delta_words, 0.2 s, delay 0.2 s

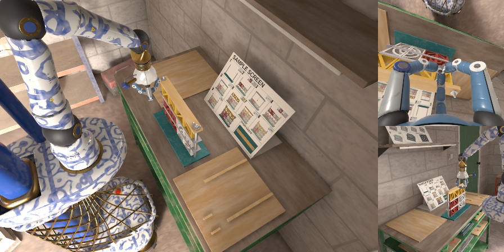R -161 727 679, 1 100 -1, -28 1 96, 11, tips 0 -15 132, 11 6 131, -11 6 131. Base. Camera 992, 0 81 58, 100 0 0

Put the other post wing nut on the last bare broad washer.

R right 19 up 20 away 78 ccw 6 tipleft 1 close 11t500506497i494496496m506494496 B500500500
